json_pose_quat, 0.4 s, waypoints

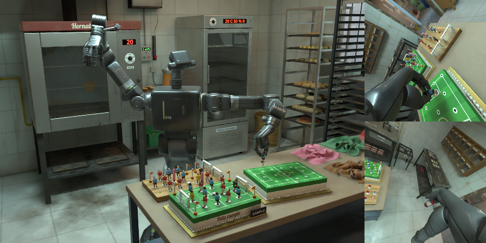R 375 -333 591, 0 0 -100, 100 0 0, 96, tips 15 -12 123, 21 106 124, 4 106 125, -13 107 122, -28 104 102. L 393 475 159, 29 15 -94, -44 90 1, 7, tips 15 -36 124, 24 -58 125, 6 -58 125, -10 -43 56, -22 -42 51. Base. Camera 1995 283 756, -96 -12 -26, -12 99 -1
{"right": {"position": [0.375, -0.333, 0.591], "rotation": [0.001, 0.708, 0.706, -0.001], "gripper": 0.096, "thumb": [0.015, -0.012, 0.123], "index": [0.021, 0.106, 0.124], "middle": [0.004, 0.106, 0.125], "ring": [-0.013, 0.107, 0.122], "little": [-0.028, 0.104, 0.102]}, "left": {"position": [0.393, 0.475, 0.159], "rotation": [0.162, -0.220, 0.961, 0.041], "gripper": 0.007, "thumb": [0.015, -0.036, 0.124], "index": [0.024, -0.058, 0.125], "middle": [0.006, -0.058, 0.125], "ring": [-0.010, -0.043, 0.056], "little": [-0.022, -0.042, 0.051]}, "base": [0.000, 0.000, 0.000]}

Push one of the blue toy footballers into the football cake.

{"left": {"position": [0.392, 0.479, 0.150], "rotation": [0.161, -0.214, 0.963, 0.043], "gripper": 0.000, "thumb": [0.016, -0.052, 0.119], "index": [0.022, -0.050, 0.123], "middle": [0.006, -0.050, 0.122], "ring": [-0.011, -0.043, 0.056], "little": [-0.021, -0.041, 0.051]}, "base": [0.000, 0.000, -0.001]}
